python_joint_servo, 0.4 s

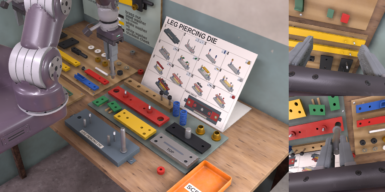R joints -27 39 23 80 0 38 28, 466 17 186, 1 0 -100, 1 100 0, 15. L joints 43 44 19 79 0 37 -43, 398 504 163, 0 0 -100, 0 100 0, 94. Torso joints 814. Base. Camera -303 -929 934, 56 56 -61, 71 -71 0
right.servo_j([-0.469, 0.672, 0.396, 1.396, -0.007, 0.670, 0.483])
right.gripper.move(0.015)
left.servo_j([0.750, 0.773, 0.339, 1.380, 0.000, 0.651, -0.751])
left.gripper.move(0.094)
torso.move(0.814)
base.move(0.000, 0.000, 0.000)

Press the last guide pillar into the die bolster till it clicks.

right.servo_j([-0.566, 0.427, 0.554, 1.723, -0.004, 0.441, 0.579])
right.gripper.move(0.000)
left.servo_j([0.750, 0.774, 0.339, 1.380, 0.000, 0.650, -0.750])
